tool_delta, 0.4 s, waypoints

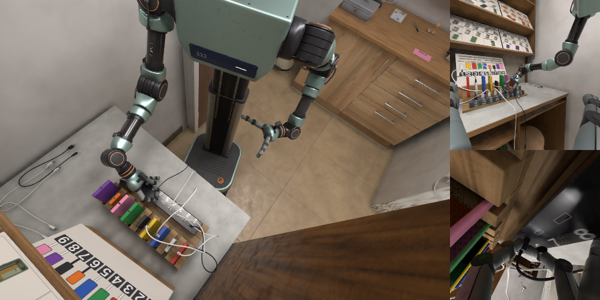R -189 928 206, 55 72 -43, 13 43 89, 48, tips 0 -10 144, 12 104 128, -12 5 142. L 202 800 463, -94 -20 -27, -29 5 96, 126, tips 0 96 132, 12 -103 128, -12 -103 128. Base. Camera 1848, 11 90 43, 99 -12 0

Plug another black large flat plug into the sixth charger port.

R502501502499501501487t500508495i500500500m500485493 L500499501500500500500t500500500i500500500m500500500 B500500500
